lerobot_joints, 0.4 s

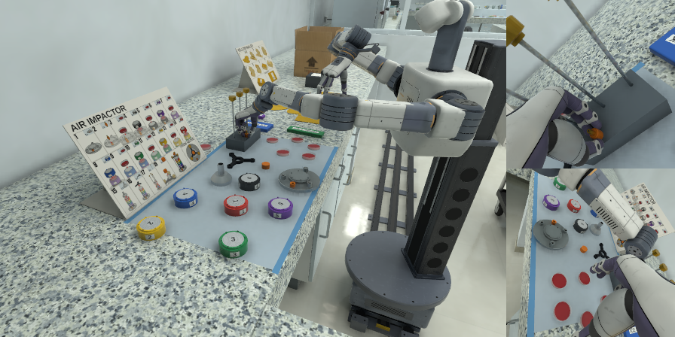R joints 112 48 -74 135 93 -80 56, 370 -80 224, 0 0 -100, 81 59 0, 96, tips 15 -12 123, 23 106 124, 6 106 125, -10 40 66, -21 39 60. L joints 94 6 -98 64 70 -51 43, 702 -83 60, 8 -3 -100, -90 42 -9, 11, tips 15 -30 125, 24 -56 126, 6 -55 126, -10 -40 66, -21 -39 60. Torso joints 549. Base. Camera 589 1097 567, 6 -87 -49, -100 -7 0
{"right_j1.pos": 112.4, "right_j2.pos": 48.3, "right_j3.pos": -74.0, "right_j4.pos": 135.2, "right_j5.pos": 93.5, "right_j6.pos": -80.0, "right_j7.pos": 56.1, "right_grip.pos": 100, "right_thumb_x.pos": 15.0, "right_thumb_y.pos": -12.3, "right_thumb_z.pos": 123.0, "right_index_x.pos": 23.2, "right_index_y.pos": 105.5, "right_index_z.pos": 124.3, "right_middle_x.pos": 5.9, "right_middle_y.pos": 106.3, "right_middle_z.pos": 125.3, "right_ring_x.pos": -9.7, "right_ring_y.pos": 40.2, "right_ring_z.pos": 66.0, "right_little_x.pos": -21.1, "right_little_y.pos": 39.4, "right_little_z.pos": 59.6, "left_j1.pos": 94.3, "left_j2.pos": 5.6, "left_j3.pos": -98.3, "left_j4.pos": 63.6, "left_j5.pos": 69.8, "left_j6.pos": -51.3, "left_j7.pos": 43.4, "left_grip.pos": 11, "left_thumb_x.pos": 14.9, "left_thumb_y.pos": -30.0, "left_thumb_z.pos": 124.8, "left_index_x.pos": 23.8, "left_index_y.pos": -56.4, "left_index_z.pos": 125.9, "left_middle_x.pos": 6.1, "left_middle_y.pos": -54.6, "left_middle_z.pos": 125.8, "left_ring_x.pos": -10.0, "left_ring_y.pos": -40.2, "left_ring_z.pos": 66.2, "left_little_x.pos": -21.3, "left_little_y.pos": -39.1, "left_little_z.pos": 59.9, "t1.pos": 548.7, "forward.pos": 0.0, "left.pos": 0.0, "turn_left.pos": 0.0}

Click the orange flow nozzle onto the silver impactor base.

{"right_j1.pos": 112.4, "right_j2.pos": 48.4, "right_j3.pos": -74.0, "right_j4.pos": 135.2, "right_j5.pos": 93.5, "right_j6.pos": -79.9, "right_j7.pos": 56.1, "right_grip.pos": 100, "right_thumb_x.pos": 14.9, "right_thumb_y.pos": -12.0, "right_thumb_z.pos": 123.1, "right_index_x.pos": 23.3, "right_index_y.pos": 105.6, "right_index_z.pos": 124.3, "right_middle_x.pos": 5.5, "right_middle_y.pos": 106.3, "right_middle_z.pos": 125.3, "right_ring_x.pos": -9.7, "right_ring_y.pos": 40.3, "right_ring_z.pos": 65.8, "right_little_x.pos": -21.6, "right_little_y.pos": 39.3, "right_little_z.pos": 59.5, "left_j1.pos": 94.8, "left_j2.pos": 5.7, "left_j3.pos": -97.9, "left_j4.pos": 63.8, "left_j5.pos": 70.2, "left_j6.pos": -51.9, "left_j7.pos": 43.1, "left_grip.pos": 0, "left_thumb_x.pos": 16.9, "left_thumb_y.pos": -48.4, "left_thumb_z.pos": 118.8, "left_index_x.pos": 22.8, "left_index_y.pos": -50.5, "left_index_z.pos": 122.9, "left_middle_x.pos": 6.1, "left_middle_y.pos": -47.7, "left_middle_z.pos": 121.6, "left_ring_x.pos": -10.0, "left_ring_y.pos": -40.2, "left_ring_z.pos": 62.1, "left_little_x.pos": -20.3, "left_little_y.pos": -39.6, "left_little_z.pos": 56.1, "t1.pos": 548.7, "forward.pos": 0.0, "left.pos": -0.1, "turn_left.pos": 0.0}
